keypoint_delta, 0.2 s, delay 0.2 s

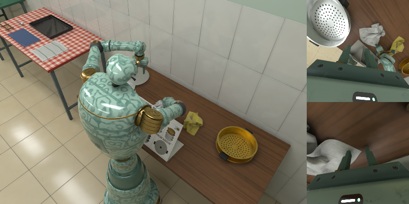R 92 1445 1190, -2 100 2, 54 3 -84, 41. L -105 1087 1352, -1 100 -1, 98 1 -21, 41. Base. Camera 1462, -1 72 69, 100 1 0

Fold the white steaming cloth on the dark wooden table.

R500504499501500501501500501 B500500500
